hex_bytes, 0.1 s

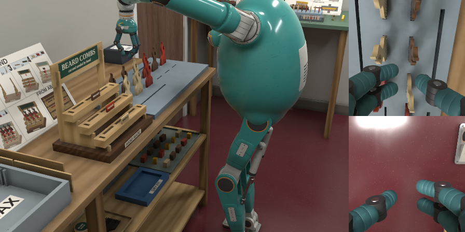R 469 1094 2164, -1 100 2, -38 2 -92, 21, tips 0 -20 146, 12 18 146, -12 18 146. L -200 531 1733, -4 100 1, -92 -4 38, 18, tips 0 18 145, 12 -17 146, -12 -17 146. Base. Camera 1586, 0 43 90, 100 1 0

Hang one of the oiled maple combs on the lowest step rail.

800800800800800800D4E8008008008008008008008008006ED83585281E80480DDBC800800800800800800800800800800800800
